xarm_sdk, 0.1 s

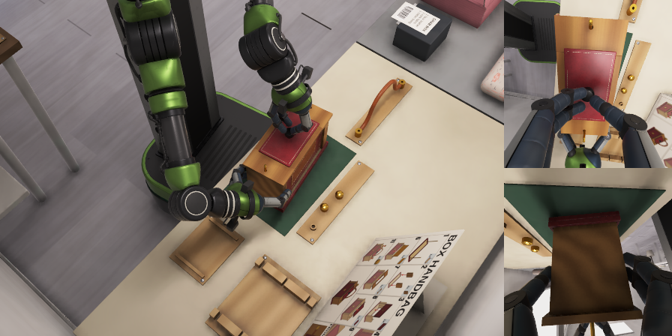R 414 -311 872, 0 81 -59, -100 0 0, 95, tips 0 -56 145, 12 56 147, -12 56 147. L 418 -206 974, -1 0 -100, 100 -5 -1, 4, tips 0 11 146, 12 -10 147, -12 -10 146. Base. Camera 762 -847 2039, -29 41 -86, 85 52 -4
right.set_servo_cartesian([414.3, -311.0, 872.5, 179.8, 54.1, -90.3])
right.set_gripper_position(643)
right.move_thumb(0.0, -56.2, 145.3)
right.move_index(11.5, 56.3, 146.6)
right.move_middle(-11.5, 56.3, 146.7)
left.set_servo_cartesian([418.2, -205.7, 974.4, -179.2, 0.2, 87.3])
left.set_gripper_position(29)
left.move_thumb(0.0, 11.1, 145.6)
left.move_index(11.5, -10.2, 146.7)
left.move_middle(-11.5, -10.5, 146.2)
base.move(0.0, 0.0, 0.0)

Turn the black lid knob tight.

right.set_servo_cartesian([414.6, -311.3, 872.4, 179.8, 54.1, -90.3])
right.set_gripper_position(543)
right.move_thumb(0.0, -52.3, 146.1)
right.move_index(11.5, 52.4, 147.4)
right.move_middle(-11.5, 53.4, 147.2)
left.set_servo_cartesian([419.9, -205.1, 975.4, -179.9, 0.0, 125.1])
left.move_thumb(0.0, 10.9, 145.6)
left.move_index(11.5, -10.3, 146.6)
left.move_middle(-11.5, -11.1, 146.4)
base.move(0.0, 0.1, 0.0)
